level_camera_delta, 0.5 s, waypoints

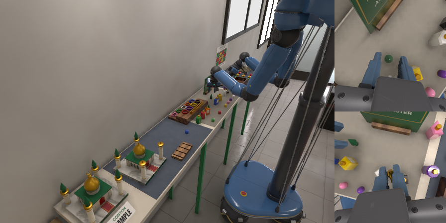R 473 631 1585, -48 87 9, 18 0 98, 13. L 345 677 1492, 5 87 49, 99 0 -11, 34. Base. Camera 754, 0 50 86, 100 1 0

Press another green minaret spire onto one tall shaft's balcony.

R500500500500500500488 L501533500500501500500 B500500500
